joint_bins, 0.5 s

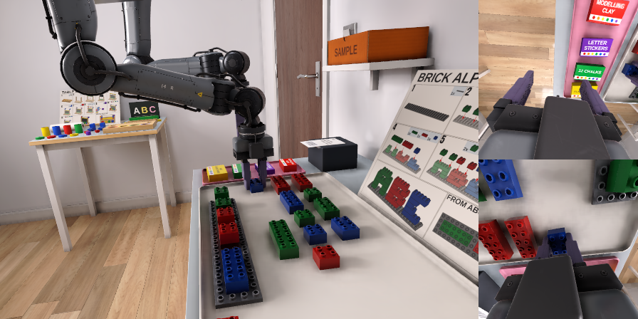R joints -6 -5 -26 83 37 -77 68, 345 -90 782, 0 -1 -100, -98 -19 0, 31. L joints -15 6 -21 110 3 -94 19, 319 140 881, 0 0 -100, 0 -100 0, 94. Torso joints 586. Base. Camera 323 -821 1062, -2 96 -28, 100 0 -7

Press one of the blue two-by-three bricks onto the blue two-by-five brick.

123 143 121 156 139 108 125 44 128 128 128 128 128 128 128 255 128 128 128 128
